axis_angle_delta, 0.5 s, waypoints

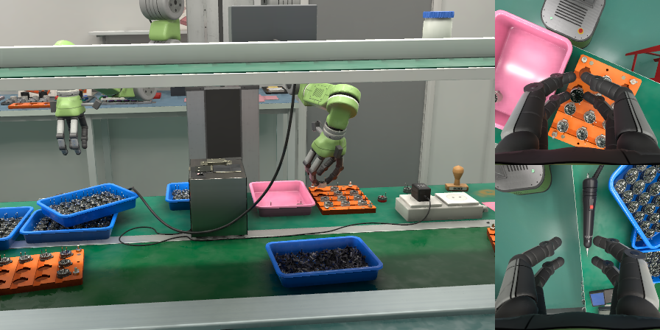R 433 -443 157, 0 1 -100, 100 -7 0, 47, tips 18 -31 146, 18 31 146, -18 31 146, -18 -31 146. L 513 251 67, -38 -15 -91, -37 93 0, 6, tips 18 12 145, 18 -10 144, -18 -19 147, -18 18 147. Base. Camera 1971 -67 525, -96 7 -27, 8 100 -1

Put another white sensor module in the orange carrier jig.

right position: 0.0 0.0 0.0; gripper: 4.7; thumb: 0.0 -0.1 0.0; index: 0.0 0.0 0.0; middle: 0.0 0.0 0.0; ring: 0.0 -0.1 0.0
left position: 0.0 0.1 -2.2; rotation: -0.03 0.10 0.99 2.1; gripper: 0.6; thumb: 0.0 0.0 0.0; index: 0.0 0.0 0.0; middle: 0.0 0.9 -0.3; ring: 0.0 -0.9 -0.3
